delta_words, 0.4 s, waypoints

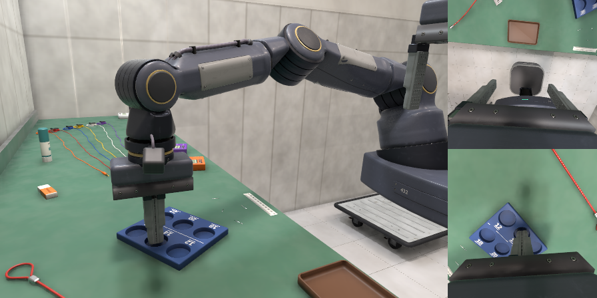R -101 251 417, 0 100 0, -94 0 -35, 0. L 281 42 362, 0 100 0, -42 0 91, 110. Camera 274, 0 26 96, 100 -1 0

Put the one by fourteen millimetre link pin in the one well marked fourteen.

R right 1 down 7 open 8 L right 0 tipaway 0
